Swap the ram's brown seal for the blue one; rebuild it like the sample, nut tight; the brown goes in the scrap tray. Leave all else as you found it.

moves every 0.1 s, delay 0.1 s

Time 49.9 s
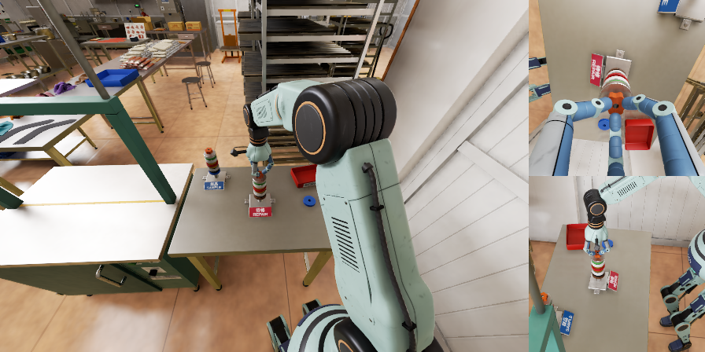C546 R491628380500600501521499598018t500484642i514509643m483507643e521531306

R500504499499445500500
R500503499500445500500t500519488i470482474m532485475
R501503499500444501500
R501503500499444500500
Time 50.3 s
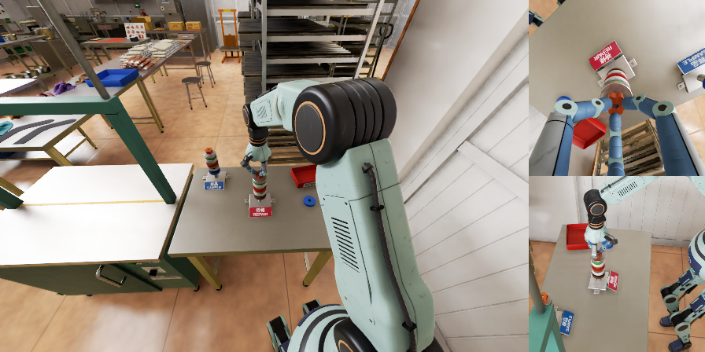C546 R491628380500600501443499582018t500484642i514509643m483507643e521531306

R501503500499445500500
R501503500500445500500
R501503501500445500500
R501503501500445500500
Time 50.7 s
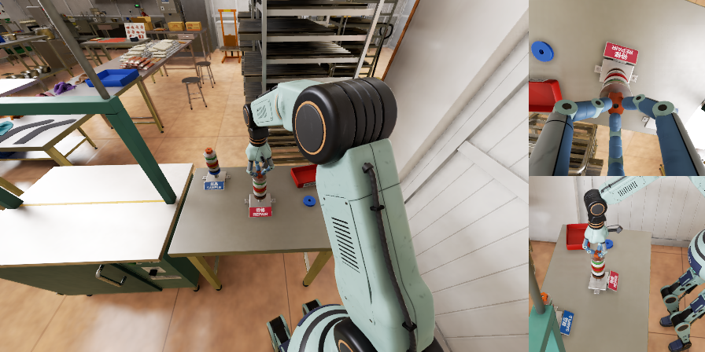C546 R491627380500600500401500514018t500484642i514509643m483507643e521531306

R501503501500445500500
R501503502500444500500
R501503502500444500500
R500503502500445500500
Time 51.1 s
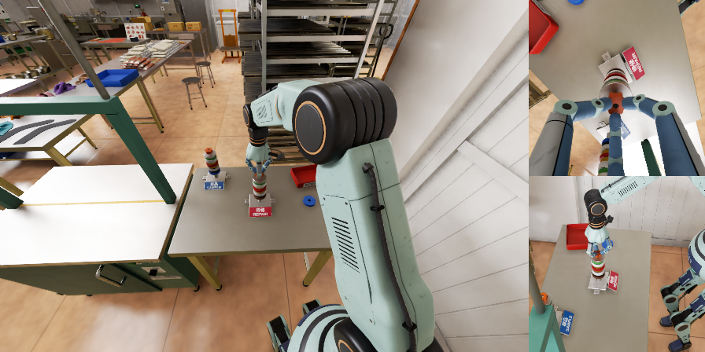C546 R491627379500600500429500430018t500484642i514509643m483507643e521531306

R500503502500445500500
R500502502500445501500
R499502502500445501500
R498502502500453500500
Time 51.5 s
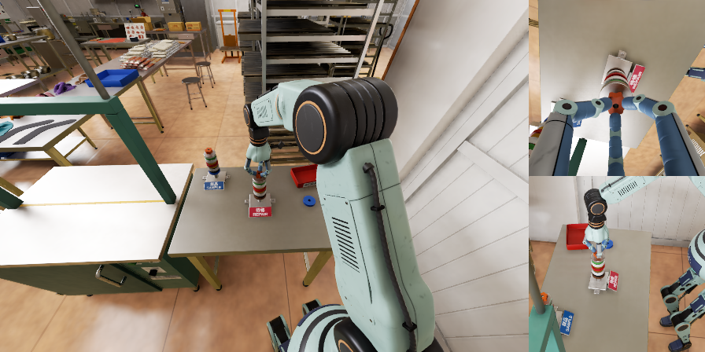C546 R491627379500600500502500400018t500484641i514509643m483507643e521531306

R497502501500473499500
hold
R497502501501498500500
hold
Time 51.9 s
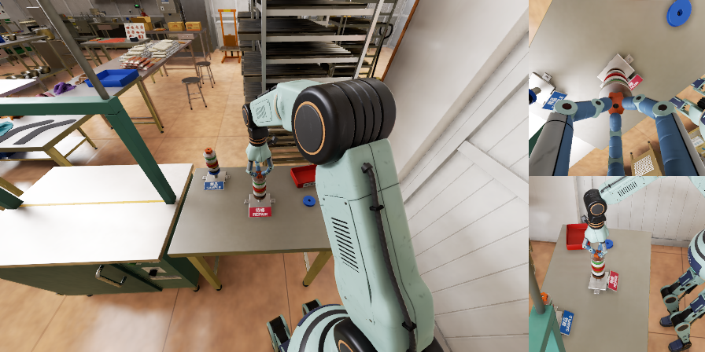C546 R491627379501600500526500403018t500484641i514509643m483507643e520531305

hold
Ri470482475m531485476
Rt500512494i478487484m523489485
Rt500497501i497497497m505500498
Rt500486505i511506503m491508503
Rt500483505i514507503m488509504
Rt500482506i515508504m487508504
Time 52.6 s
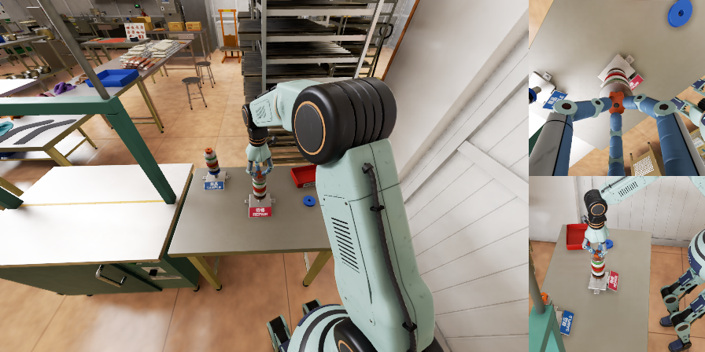C546 R491627379501600501526500404020t500482642i516510643m484508643e520531305

Rt500494501i511506502m494504501
R501500500t500501500i502501500
Ri498499500
hold
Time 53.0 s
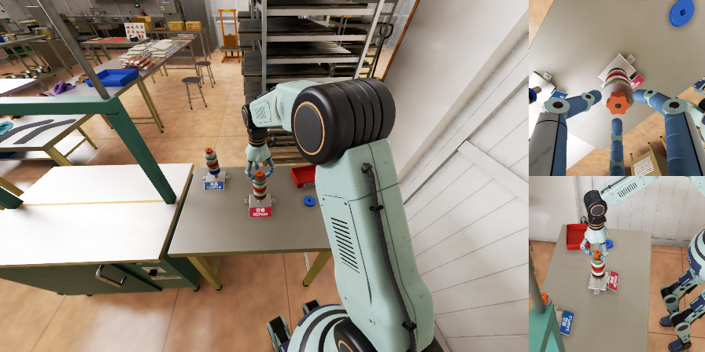C546 R491628379501600501526500404050t500468647i530517647m472516646e520531305

hold
hold
R500500500500501500500
R500500500500507500500
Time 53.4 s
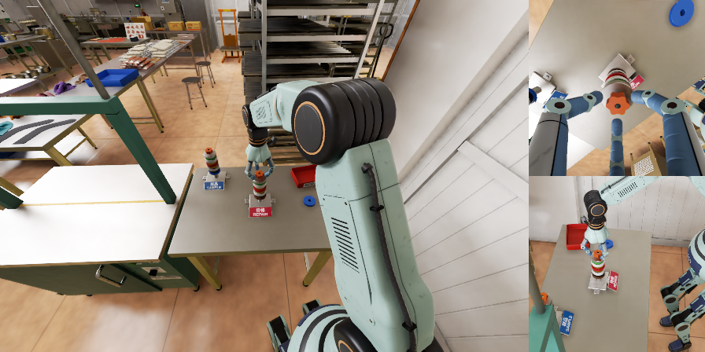C546 R491628379501600501526500403047t500469647i528516647m472516646e520531305

R500500500500516500500
R500500500500531500500
R500501500500544500500
R500501500500551500500
